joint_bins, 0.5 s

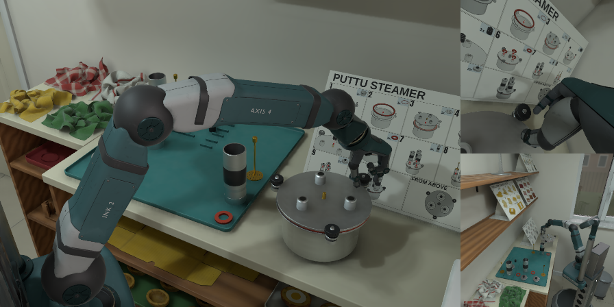R joints 6 23 83 37 0, 691 -46 138, 1 0 -100, 100 -10 1, 19, tips 15 23 124, 15 70 125, 6 43 74. Torso joints 474. Base. Camera 60 -690 781, 35 75 -56, 90 -43 -2

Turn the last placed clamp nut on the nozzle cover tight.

122 134 119 132 128 50 128 128 129 128 129 128 128 128 128 128 128 128 128
